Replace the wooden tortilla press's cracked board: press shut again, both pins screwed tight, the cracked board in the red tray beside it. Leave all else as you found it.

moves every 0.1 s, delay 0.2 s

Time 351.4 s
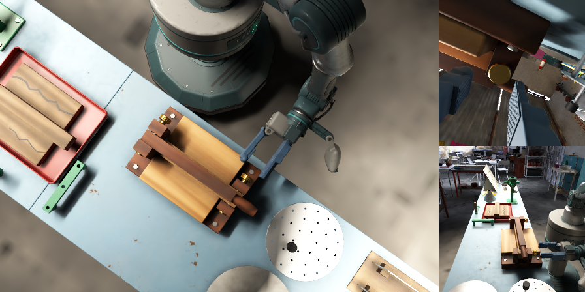C585 R525802262443500418582512444053e548709334

R516491524
R509494514
R503497506
hold
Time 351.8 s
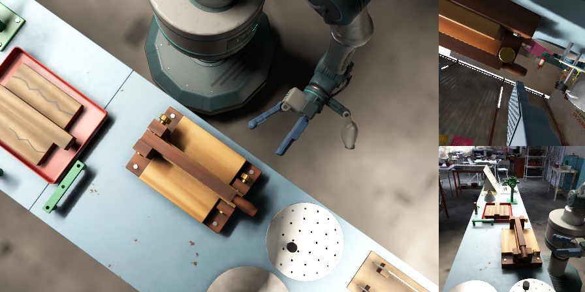C585 R534798275443500418582512444080e552705343

hold
R499499500
hold
hold
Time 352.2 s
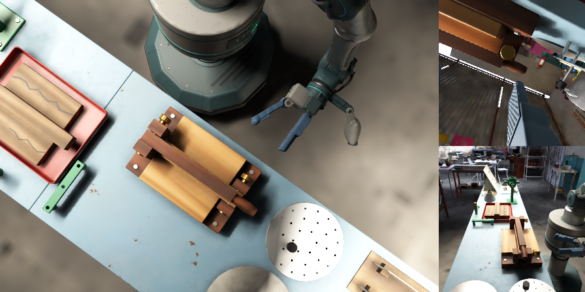C585 R534798275443499418582512444080e552705343

hold
hold
hold
hold
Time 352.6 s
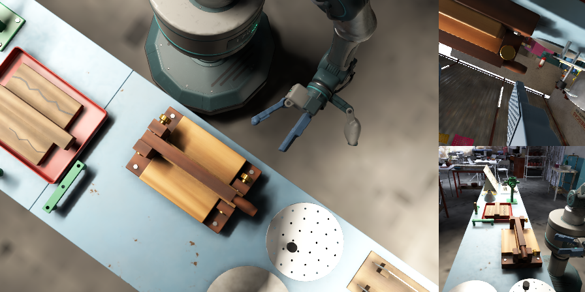C585 R534798275443499418582512444080e552706343

hold
hold
hold
hold
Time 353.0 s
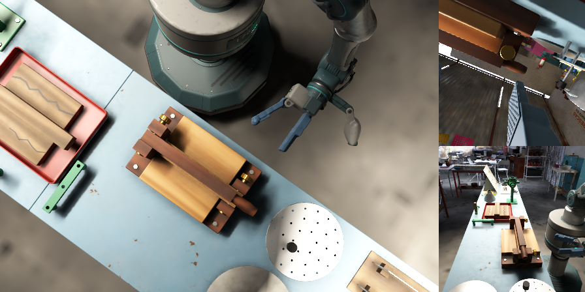C585 R534798275443499418582512444080e552706343

done
